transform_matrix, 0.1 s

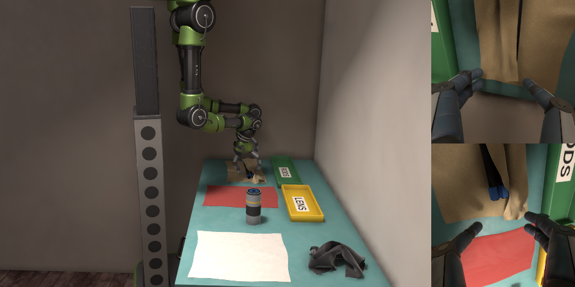R 350 -76 868, 26 -7 -96, 93 -25 27, 71, tips 0 -45 145, 12 44 147, -12 44 146. L 415 178 865, 16 -4 -99, -95 25 -17, 67, tips 0 43 146, 12 -42 147, -12 -42 146. Base. Camera -136 -1674 1491, 19 94 -28, 98 -20 -1
right matrix: 0.256 0.930 0.265 0.350 0.967 -0.247 -0.066 -0.076 0.004 0.273 -0.962 0.868; gripper: 0.071; thumb: 0.000 -0.045 0.145; index: 0.012 0.044 0.147; middle: -0.012 0.044 0.146
left matrix: -0.255 -0.953 0.163 0.415 -0.967 0.251 -0.043 0.178 0.000 -0.169 -0.986 0.865; gripper: 0.067; thumb: 0.000 0.043 0.146; index: 0.012 -0.042 0.147; middle: -0.012 -0.042 0.146
base: 0.000 0.000 0.000

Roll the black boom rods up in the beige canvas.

right matrix: 0.255 0.919 0.300 0.367 0.967 -0.244 -0.076 -0.091 0.003 0.309 -0.951 0.867; gripper: 0.072; thumb: 0.000 -0.044 0.145
left matrix: -0.255 -0.952 0.172 0.436 -0.967 0.252 -0.039 0.175 -0.006 -0.176 -0.984 0.862; gripper: 0.068; thumb: 0.000 0.042 0.146; index: 0.012 -0.041 0.146; middle: -0.012 -0.043 0.146
